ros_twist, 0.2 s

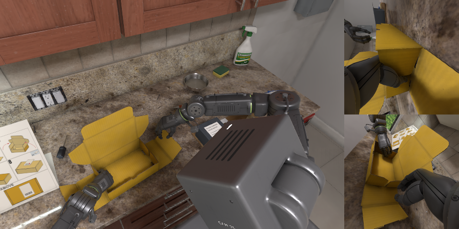R 514 -164 124, 5 11 -99, 52 85 12, 15, tips 13 27 104, 17 54 105, 4 56 105, -10 55 102, -23 56 92. L 531 125 24, 71 3 -70, -4 100 0, 0, tips 13 -35 104, 17 -45 105, 5 -44 104, -11 -43 101, -24 -42 92. Base. Camera 43 165 868, 55 -42 -73, -57 -82 4

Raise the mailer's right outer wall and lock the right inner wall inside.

right_twist: {linear: {x: 0.027, y: -0.147, z: -0.055}, angular: {x: 0.38, y: 0.37, z: -0.95}}
right_gripper: {position: 0.008}
right_thumb: {thumb_x: -0.006, thumb_y: -0.026, thumb_z: 0.018}
right_index: {index_x: 0.000, index_y: 0.002, index_z: 0.008}
right_middle: {middle_x: 0.000, middle_y: -0.017, middle_z: 0.007}
right_ring: {ring_x: 0.000, ring_y: -0.008, ring_z: 0.000}
right_little: {little_x: 0.000, little_y: -0.012, little_z: 0.000}
left_twist: {linear: {x: 0.000, y: -0.002, z: 0.000}, angular: {x: 0.00, y: 0.00, z: 0.00}}
left_gripper: {position: 0.000}
left_thumb: {thumb_x: 0.000, thumb_y: 0.000, thumb_z: 0.000}
left_index: {index_x: 0.000, index_y: 0.000, index_z: 0.000}
left_middle: {middle_x: 0.000, middle_y: 0.000, middle_z: 0.000}
left_ring: {ring_x: 0.000, ring_y: 0.000, ring_z: 0.000}
left_little: {little_x: 0.000, little_y: 0.000, little_z: 0.000}
cmd_vel: {linear: {x: 0.000, y: 0.000}, angular: {z: 0.00}}
